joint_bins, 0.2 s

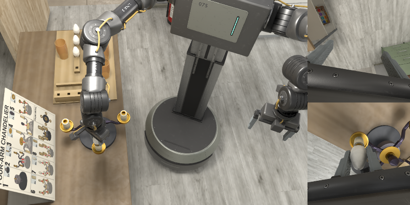R joints 91 22 -111 55 -73 13 -37, 651 -297 202, 0 1 -100, -32 -95 -1, 34. L joints 133 34 -123 105 -75 31 155, 506 291 444, 0 0 -100, 0 100 0, 110. Torso joints 901. Base. Camera 1109 33 1369, -52 -13 -85, -34 94 6

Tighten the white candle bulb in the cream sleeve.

138 126 118 132 128 138 217 66 135 126 127 123 124 136 123 255 114 128 128 128
